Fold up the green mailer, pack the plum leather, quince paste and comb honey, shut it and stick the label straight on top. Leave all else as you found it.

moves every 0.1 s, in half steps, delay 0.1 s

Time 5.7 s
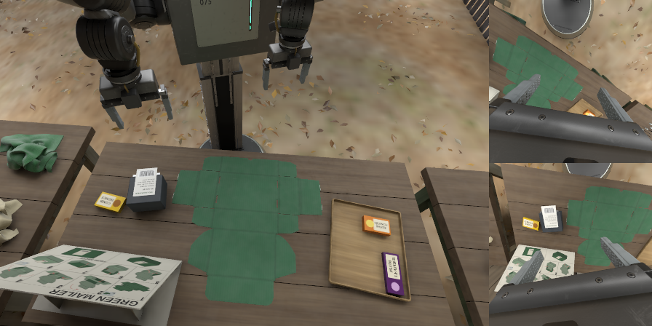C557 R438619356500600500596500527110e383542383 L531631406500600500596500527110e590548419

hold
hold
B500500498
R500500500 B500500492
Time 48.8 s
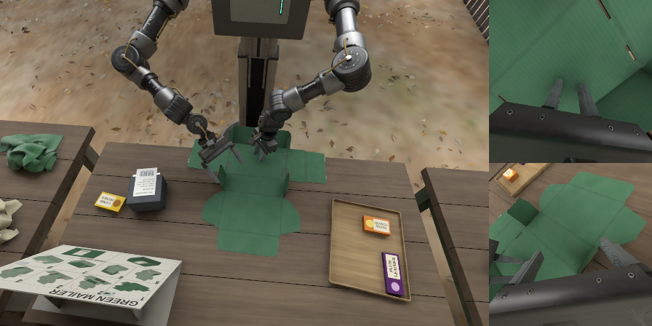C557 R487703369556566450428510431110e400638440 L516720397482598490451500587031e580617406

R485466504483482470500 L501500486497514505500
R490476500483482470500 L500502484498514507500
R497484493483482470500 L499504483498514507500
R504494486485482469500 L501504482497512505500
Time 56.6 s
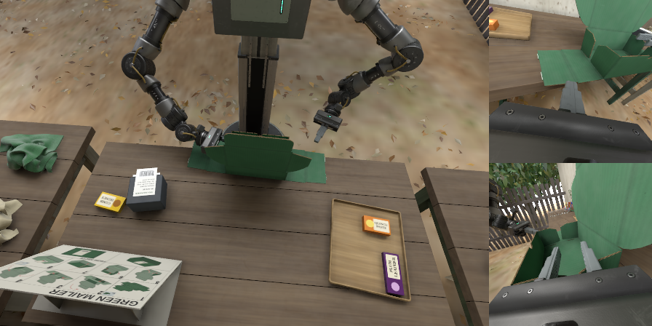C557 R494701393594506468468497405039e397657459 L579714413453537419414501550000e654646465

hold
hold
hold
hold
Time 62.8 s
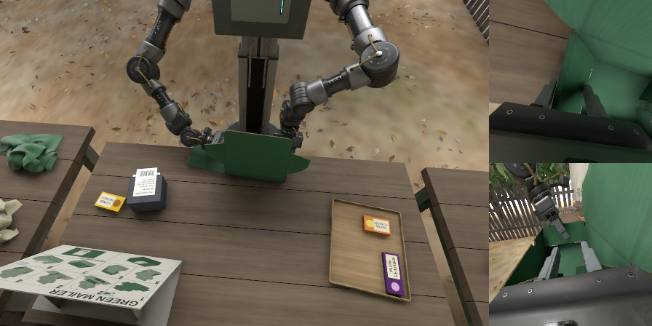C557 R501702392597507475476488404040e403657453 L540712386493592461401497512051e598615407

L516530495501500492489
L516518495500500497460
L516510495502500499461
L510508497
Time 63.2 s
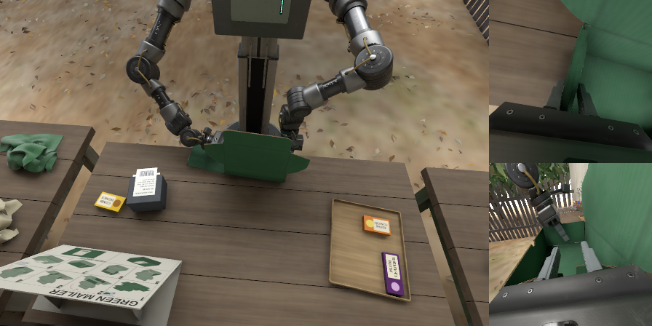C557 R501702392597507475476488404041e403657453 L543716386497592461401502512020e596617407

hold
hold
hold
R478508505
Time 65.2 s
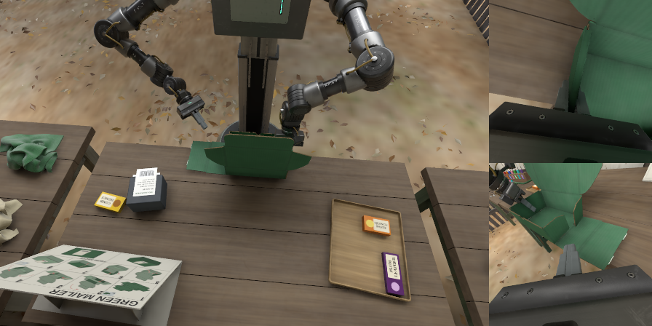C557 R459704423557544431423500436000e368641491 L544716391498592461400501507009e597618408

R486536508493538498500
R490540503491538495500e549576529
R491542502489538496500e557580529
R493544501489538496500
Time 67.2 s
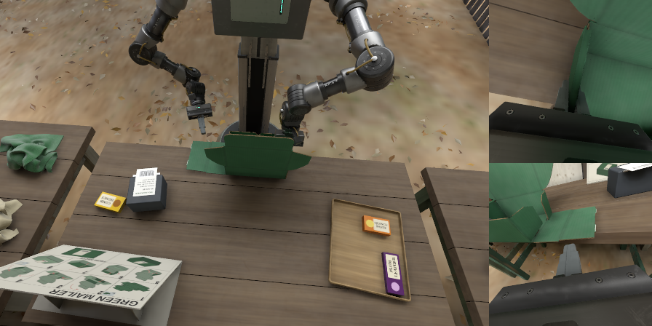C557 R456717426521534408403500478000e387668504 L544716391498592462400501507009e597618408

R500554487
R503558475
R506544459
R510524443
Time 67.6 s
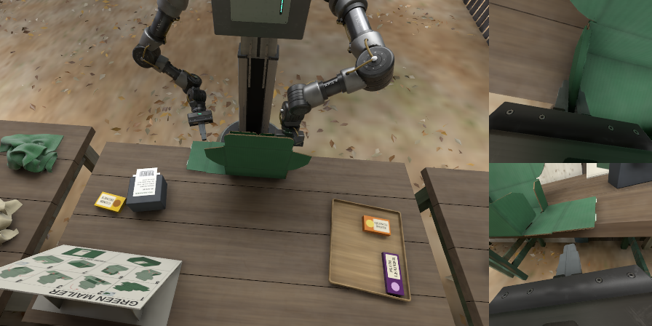C557 R456727423521533408403500478000e391671503 L544716391498592462400501507009e597618408

R510504436503502500500
R503470449507502497500
R491446473515500493510e458458470
R486440489520500489500
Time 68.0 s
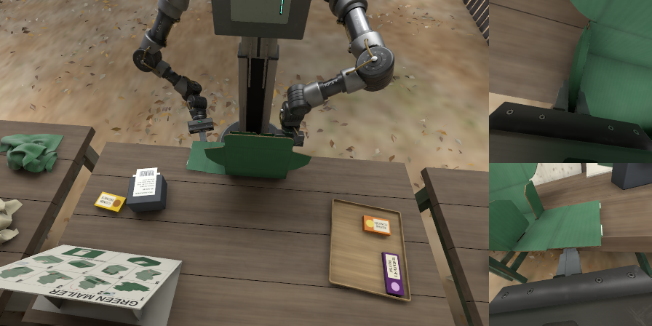C557 R457725412521536409402503479000e393672496 L544716391498592462400501507009e597618408

R487446487523500487500
R489450486523500484500
R489448483521500485520
R501444482524500486500
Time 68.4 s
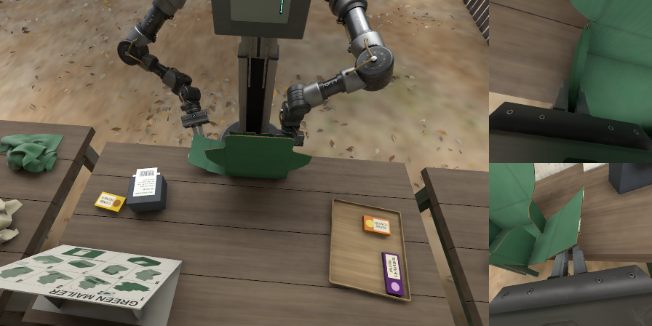C557 R454714411525547415403515480017e382661492 L544716391498592462400501506009e597618408

R516440479527500483500
R522436477529500482500
R527438476528500480520
R531450472531500480500
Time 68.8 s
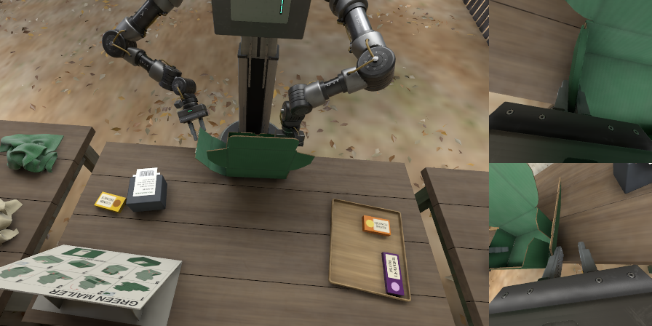C557 R457701407531559425406530484037e375649484 L544716391497592461400499505009e598618408

R538462467532500479500
R541466462533500481500
R545470461532500482515
R551478464527502483500e534464418
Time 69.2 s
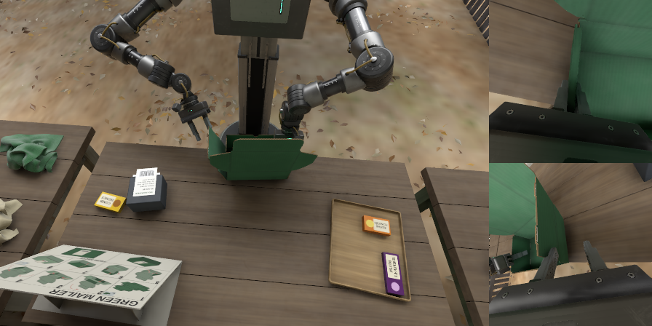C557 R464693401539568438411544492057e375637469 L543716390497591460400499504012e597619408

R556490468526502484500
R560496467524500486500
R565504468523500487507
R569520477520500486500
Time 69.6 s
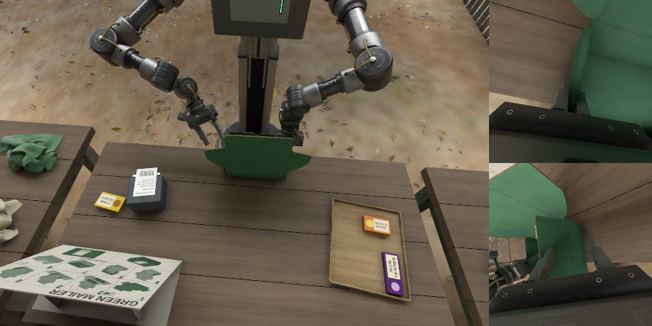C557 R475691395546573449416554500071e382632454 L544717391498592460400501506009e597619408

R571536486518500491504
R556542493514500504500
R539538494508500519500
R527534496503500529500
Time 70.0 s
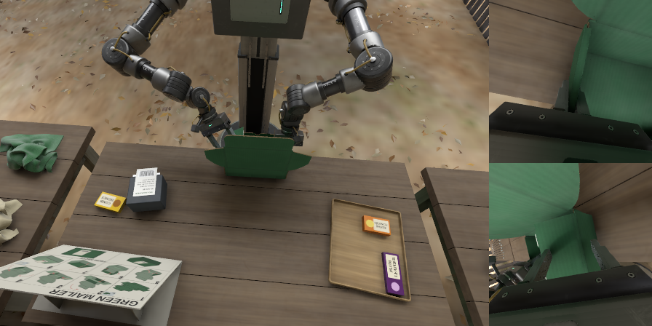C557 R487698392547577458417555506075e393636444 L544717391498592460400501506009e597619408

R522536498501500530496
R513534497502500532500
R504534499502500532500
R502532499502500534500
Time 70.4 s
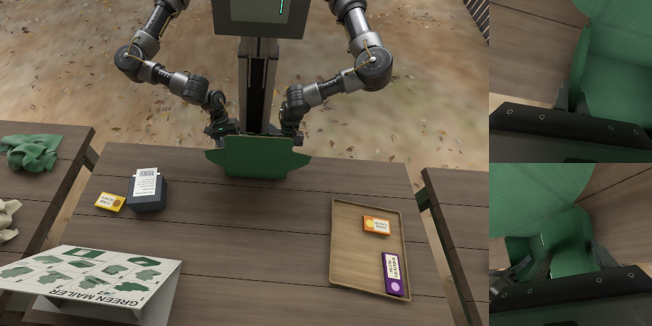C557 R490704392530586459407536507072e406635435 L544717391498592460400501506009e596619408

R502534499501500533489
R497528497501500530500
R500530497502500524500
R499532498502500522500
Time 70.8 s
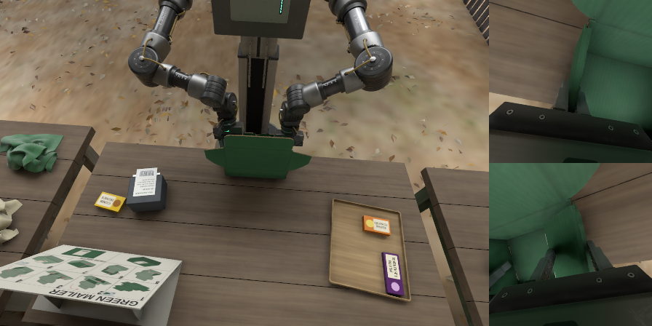C557 R490708392511591459402515508061e420633427 L544717391498592460400501506009e597619408

R494530499502500522489e550498485
R487530500502500519500e540490486
R489532499503498513490e530488489
R483528498502498509490e507494497
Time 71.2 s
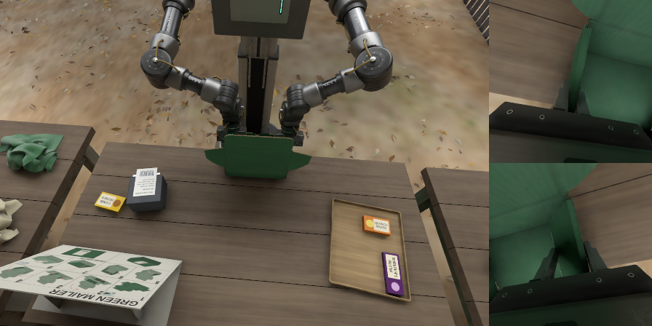C557 R488714392497592461400501508044e431632424 L544717391498592460400501506009e597619408

R484518500501500502490e493498501
R484508500500500500460e485502504
R484504500e487500503
Re496500501
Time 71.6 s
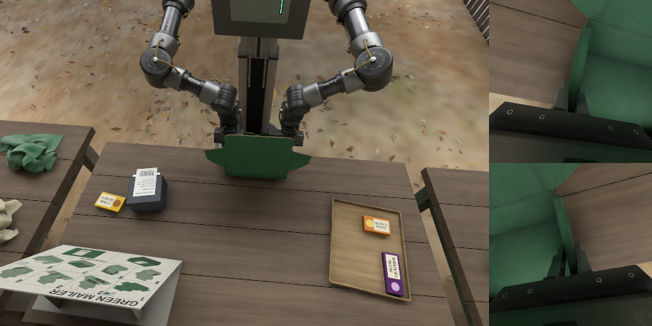C557 R484716392496592461400499508013e430631423 L544717391498592460400501506009e597619408

hold
hold
R503500497500502500497 L500508497502500499506
R500496497 L499500496500498500500
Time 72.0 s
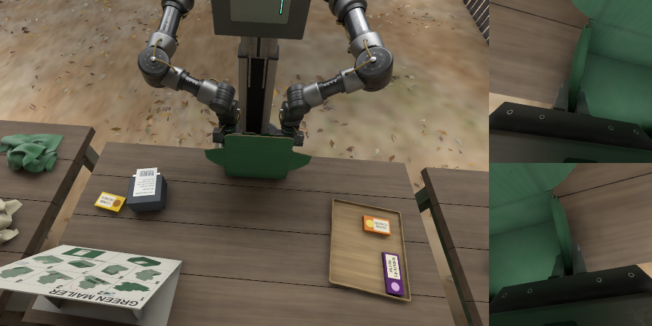C557 R484716393497592461400500507009e428631424 L544717391498592460400501506009e597619408

R500490490500500500500 L497494487
R499486480 L498488476e493482495
R500488462500502500506 L497488458
R497492446 L495492443499500498500
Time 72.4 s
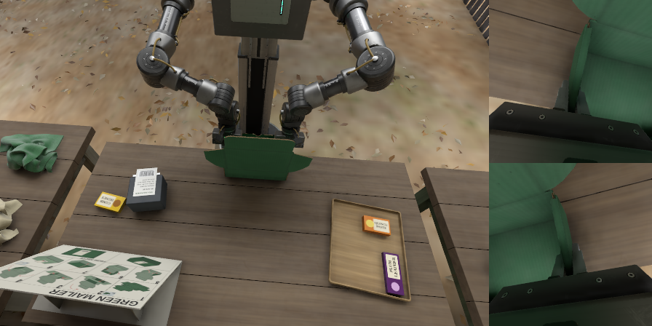C557 R483715390497592461400500507009e428630423 L544715387498592461400500506009e597617407

R496498434 L493500431
R498502434 L496504431499500498500
R499506452 L497508448
R500508472499502498500 L498510468499500498500
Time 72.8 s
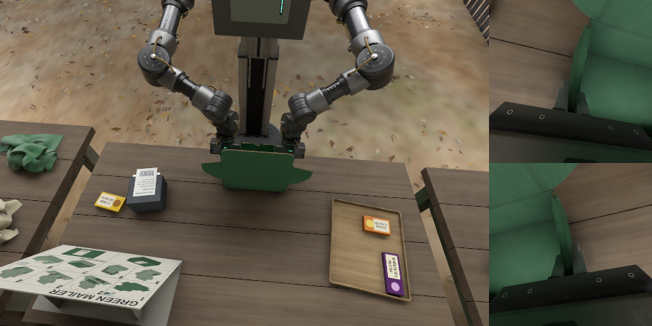C557 R482715377497592461400500508009e430628422 L543715374497592461400500507009e596615407

R501510489 L498512488
R502510499 L499512498
R503514500 L500514503
R503518500 L500518503
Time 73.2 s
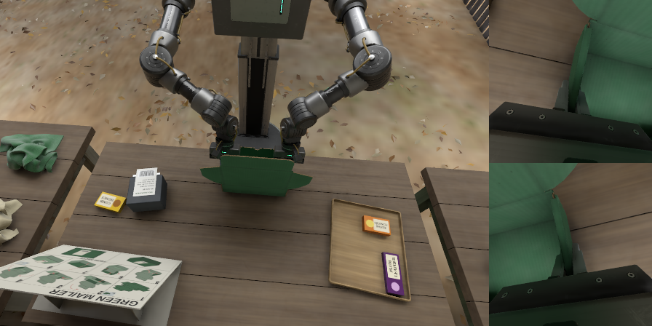C557 R482716374497592461400500508009e431628422 L542717371497592461400500507009e594617407

R503524500 L500524503
R501530502500500500500 L500530503
R501536502 L500536503
R501540502 L500540503
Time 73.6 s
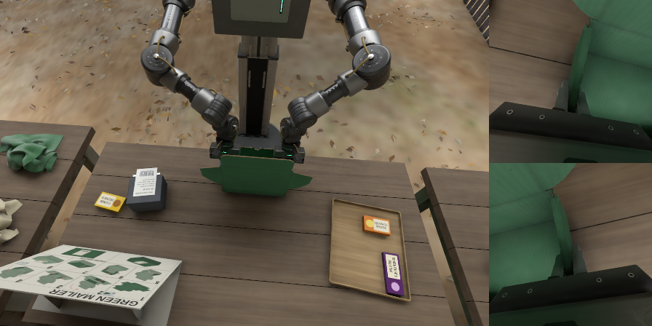C557 R482717374496591459400500508010e431629422 L542717371497591460400500507009e594617407

R503542500 L500544503
R503546500 L500548500
R503546500 L500548500
R502540499499500498525 L499542498497498500525
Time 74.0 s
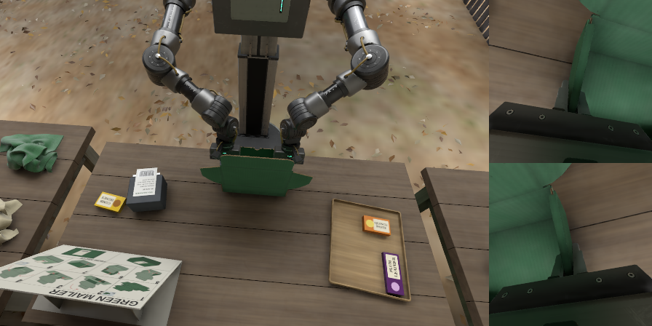C557 R482718375496592462400500508010e432630422 L542718372498593462400500507010e593618407

R502522496 L500524497
R502506496 L500508497
R501500494 L501500494
R499500496
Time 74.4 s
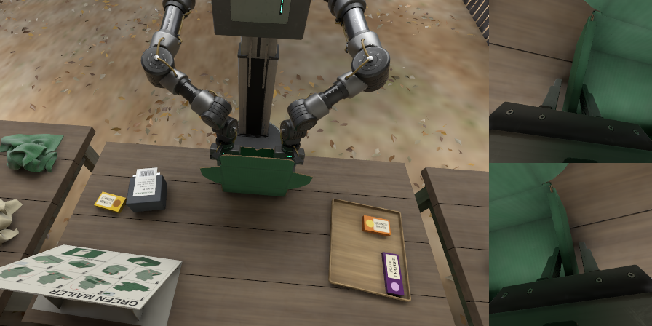C557 R482718375498593463400500508035e432629422 L542718372497593464400500507035e594618407

hold
hold
hold
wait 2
R498498491499502508500 L501500482498500491500e472492494
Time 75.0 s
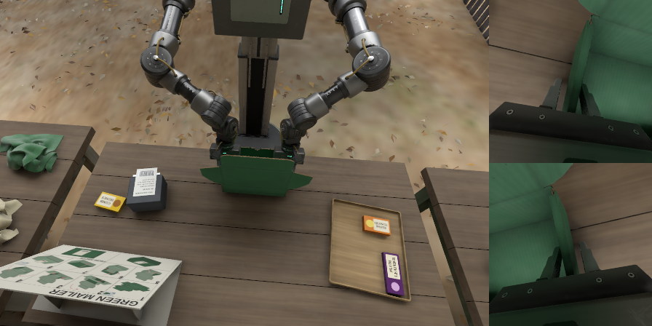C557 R482718374497592462400501508035e431629422 L542718371497592462400500507035e594618407

R496492483500502516497 L500492464499500486497
R496492483 L499494467498500488500
hold
R500500503501500502497 L501498502499500498497
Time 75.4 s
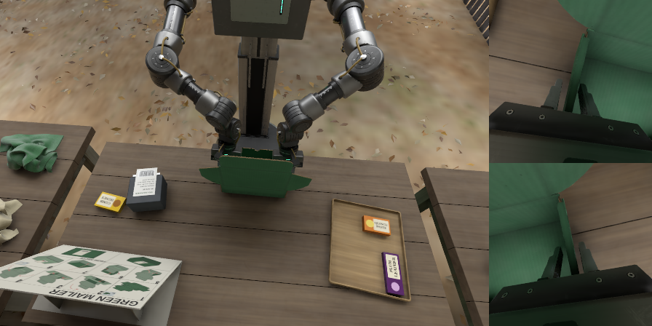C557 R482716372491592462401494509032e436628421 L542717366503592461400506507032e588616406

hold
R500500503500500500497 L501500502500500500497
hold
R499502498500500500497 L500502500500500500497
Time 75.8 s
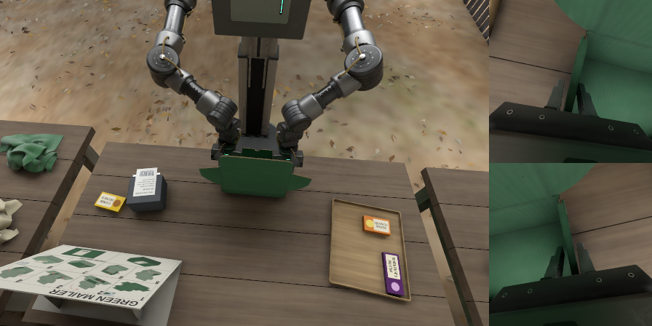C557 R482716372491592462401493509026e436628421 L542716367504592461401507507026e588616406

hold
R501500502500500500497 L500500500500500500497
L500500500
R500500500500500500497 L500500500500500500497
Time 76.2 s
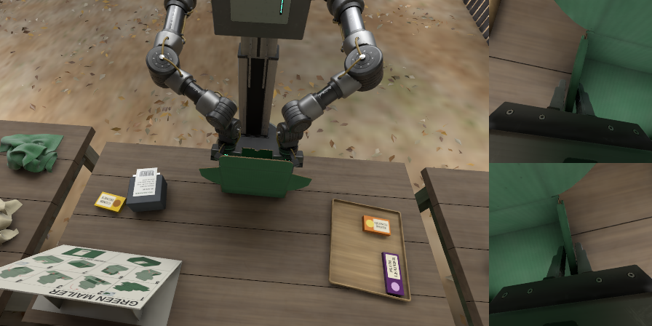C557 R482716372491592462401493509020e436628421 L542717366504592461401507507020e588616406

hold
R500500500500500500497 L500500500500500500497
hold
R501500502500500500497 L498500501500500500497
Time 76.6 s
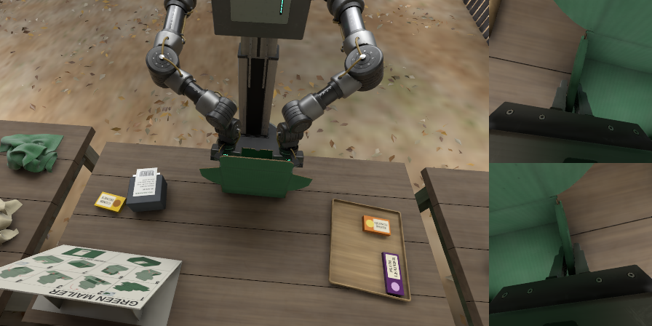C557 R481716372491592462401493509014e436628421 L542717366504592461401507508014e588616406

hold
hold
R503502500498500501497
R503506500 L498506501499500498500
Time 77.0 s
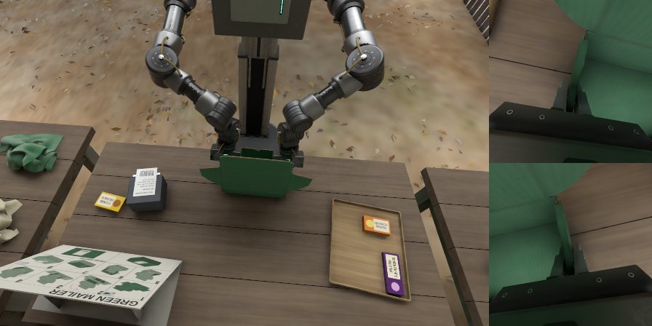C557 R481716372491592462401494509012e436628421 L542717366503592461401506508013e589616406

R503512500 L497510500
R501516502500500503500 L498516501
R501522502 L498520501
R501526502 L497524500
